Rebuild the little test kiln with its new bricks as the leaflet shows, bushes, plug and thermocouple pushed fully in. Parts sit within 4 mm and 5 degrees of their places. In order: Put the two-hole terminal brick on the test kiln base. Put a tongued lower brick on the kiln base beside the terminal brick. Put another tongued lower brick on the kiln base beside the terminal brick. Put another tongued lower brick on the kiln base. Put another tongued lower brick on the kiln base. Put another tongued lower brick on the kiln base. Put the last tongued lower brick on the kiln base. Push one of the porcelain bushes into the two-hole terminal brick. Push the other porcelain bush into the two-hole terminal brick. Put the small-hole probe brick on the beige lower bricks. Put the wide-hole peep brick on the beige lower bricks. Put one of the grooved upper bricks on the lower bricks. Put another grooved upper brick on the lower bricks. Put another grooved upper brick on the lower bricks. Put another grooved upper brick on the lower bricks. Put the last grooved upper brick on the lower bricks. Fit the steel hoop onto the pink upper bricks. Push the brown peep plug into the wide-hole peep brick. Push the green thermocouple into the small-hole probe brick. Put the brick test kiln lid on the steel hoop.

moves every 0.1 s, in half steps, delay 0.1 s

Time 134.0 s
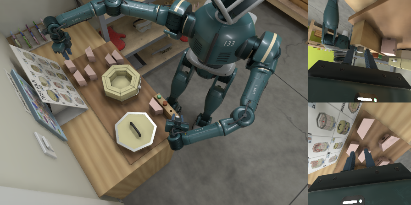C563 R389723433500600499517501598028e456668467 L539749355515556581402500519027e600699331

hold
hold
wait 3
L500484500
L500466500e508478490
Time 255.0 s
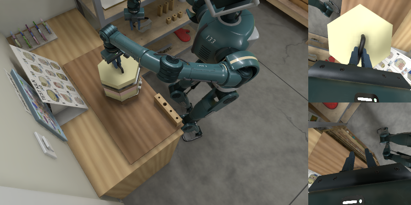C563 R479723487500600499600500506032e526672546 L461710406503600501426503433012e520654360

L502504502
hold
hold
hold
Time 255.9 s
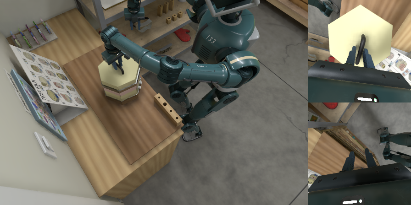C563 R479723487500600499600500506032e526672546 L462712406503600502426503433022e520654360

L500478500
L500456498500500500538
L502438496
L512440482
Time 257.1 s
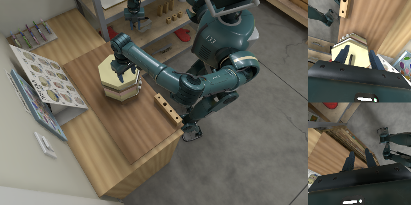C563 R479723487500600499600500506032e526672546 L479696376502600502426503433060e538644325

L533498445
L518498470
hold
L502500498
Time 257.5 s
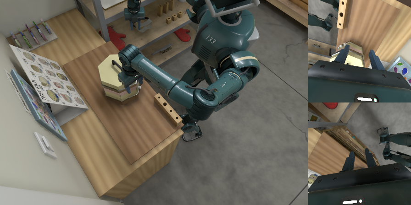C563 R479723487500600499600500506032e526672546 L485696366502600502426503433060e544645319

L500500500
hold
hold
hold
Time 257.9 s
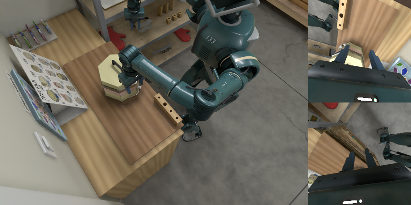C563 R479723487500600499600500506032e526672546 L486696365503600501426503433060e544645319

hold
hold
hold
hold
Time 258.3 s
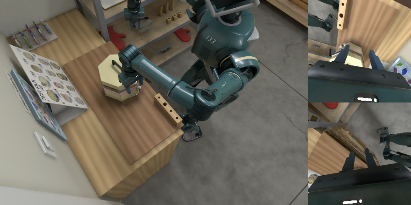C563 R479723487500600499600500506032e526672546 L485696365503600501426503433060e544645319

done
